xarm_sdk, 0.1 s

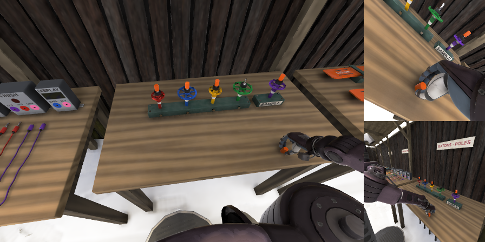R 245 -506 24, 0 0 -100, 96 -28 0, 20, tips 13 22 105, 20 54 106, 5 56 105, -8 34 55, -18 33 50. Base. Camera 120 -28 554, 58 -20 -79, -33 -95 0
arm.set_servo_cartesian([244.9, -506.3, 24.0, -180.0, -0.1, 74.0])
arm.set_gripper_position(211)
arm.move_thumb(12.7, 22.2, 104.9)
arm.move_index(20.2, 54.0, 105.8)
arm.move_middle(5.4, 55.6, 105.5)
arm.move_ring(-8.5, 33.7, 55.5)
arm.move_little(-18.1, 33.0, 49.9)
base.move(0.0, 0.0, 0.0)

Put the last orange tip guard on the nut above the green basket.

arm.set_servo_cartesian([245.0, -506.2, 24.1, -180.0, -0.1, 74.0])
arm.set_gripper_position(106)
arm.move_thumb(12.7, 27.7, 104.9)
arm.move_index(20.2, 46.9, 105.8)
arm.move_middle(5.4, 50.0, 105.5)
arm.move_ring(-8.5, 33.6, 55.5)
arm.move_little(-17.5, 33.2, 50.0)
base.move(-0.1, 0.0, 0.0)
